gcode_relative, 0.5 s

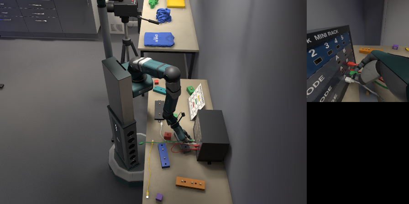R 171 -502 98, 60 -43 -68, -59 -81 -1, 1, tips 16 36 124, 16 58 125, 6 45 63. Base. Camera -560 -1088 1423, 39 56 -73, 83 -56 2

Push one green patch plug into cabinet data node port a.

G91 G1 X12.5 Y-9.4 Z-0.3 A-0.4 B-1.3 C0.4 S0.0
